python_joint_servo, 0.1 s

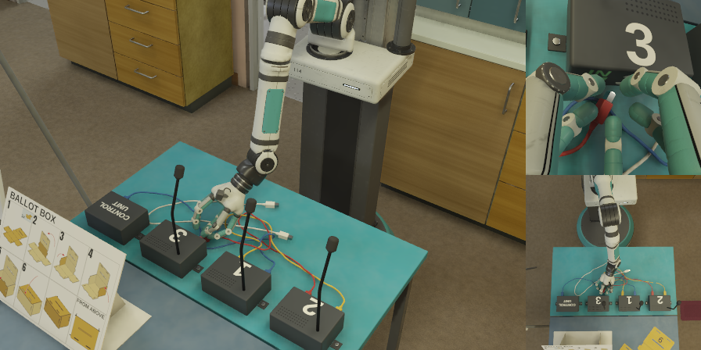R joints -6 56 107 43 -36 100, 699 -33 831, 68 -33 -65, -65 -69 -33, 34, tips 0 -27 145, 23 -8 145, 14 19 144, -14 19 145, -23 -8 144. Torso joints 741. Base. Camera 1689 801 2053, -65 -42 -63, -54 84 -1
arm.servo_j([-0.107, 0.980, 1.868, 0.758, -0.627, 1.751])
arm.gripper.move(0.034)
arm.move_thumb(0.000, -0.027, 0.145)
arm.move_index(0.023, -0.008, 0.145)
arm.move_middle(0.014, 0.019, 0.144)
arm.move_ring(-0.014, 0.019, 0.145)
arm.move_little(-0.023, -0.008, 0.144)
torso.move(0.741)
base.move(0.000, 0.000, 0.000)

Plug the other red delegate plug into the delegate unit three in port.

arm.servo_j([-0.095, 1.011, 1.851, 0.709, -0.641, 1.786])
arm.gripper.move(0.041)
arm.move_thumb(0.000, -0.029, 0.147)
arm.move_index(0.027, -0.009, 0.147)
arm.move_middle(0.017, 0.024, 0.147)
arm.move_ring(-0.017, 0.023, 0.147)
arm.move_little(-0.027, -0.009, 0.147)
